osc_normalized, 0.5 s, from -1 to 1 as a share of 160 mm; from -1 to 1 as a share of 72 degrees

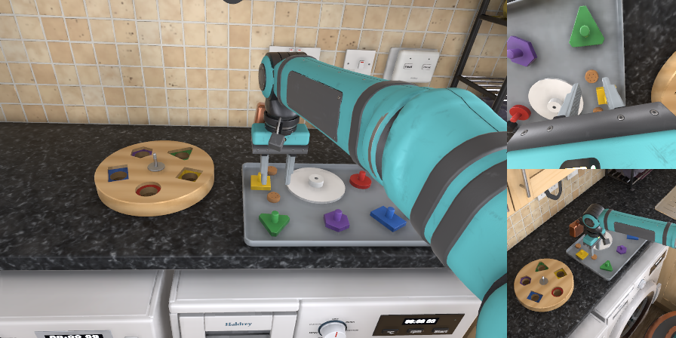R 643 94 65, -1 0 -100, 0 100 0, 40. Camera 49 201 476, 83 -8 -55, -7 -100 5

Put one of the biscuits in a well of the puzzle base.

[-0.002, -0.003, -0.030, 0.000, 0.000, 0.000, 0.27]
